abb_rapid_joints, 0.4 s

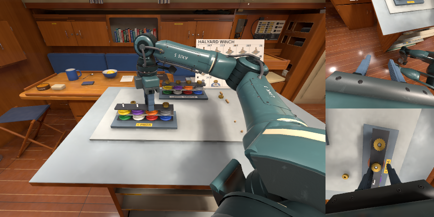R joints 102 57 -86 96 -81 102 150, 468 -300 95, 0 1 -100, -94 33 0, 39. L joints 128 77 -105 108 -55 78 -35, 420 280 172, 22 -55 -81, -93 -37 0, 50. Torso joints 250. Base. Head -40 33. Camera 99 -57 368, 64 -54 -55, -64 -77 0
T_ROB_R: MoveAbsJ [102.0,56.8,-86.5,96.4,-81.4,102.2,149.9], vmax, fine, tool0;
T_ROB_R: g_MoveTo 39.1;
T_ROB_L: MoveAbsJ [127.7,77.2,-105.4,108.1,-54.7,78.1,-34.9], vmax, fine, tool0;
T_ROB_L: g_MoveTo 50.2;
Set_torso [250.4];
Set_base [0.0,0.0,0.0];
Set_head [-40.0,33.4];

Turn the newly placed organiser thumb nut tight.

T_ROB_R: MoveAbsJ [102.0,57.3,-86.6,94.8,-82.2,102.8,148.1], vmax, fine, tool0;
T_ROB_R: g_MoveTo 38.3;
Set_base [0.0,-0.2,0.0];
